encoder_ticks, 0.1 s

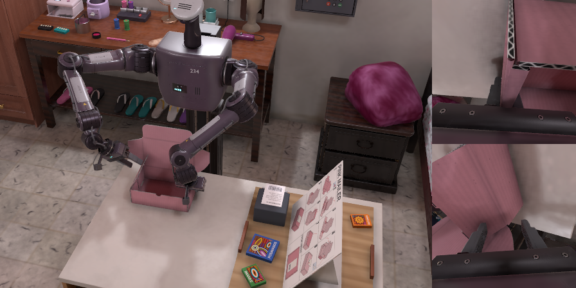R joints 104 51 -117 98 -54 48 -29, 433 -135 102, -34 62 -71, -22 -78 -58, 60. L joints 101 14 -129 78 -72 46 -30, 429 114 22, -52 -3 -85, 5 -100 0, 9. Torso joints 728. Base. Camera 1827 581 1450, -75 -20 -63, -27 96 1
3226,2632,713,3164,1432,2596,1714,60,3202,2205,580,2934,1228,2575,1704,9,728,0,0,2048

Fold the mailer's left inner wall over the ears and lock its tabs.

3203,2555,720,3136,1435,2568,1744,54,3187,2187,564,2909,1221,2605,1681,8,727,0,0,2048
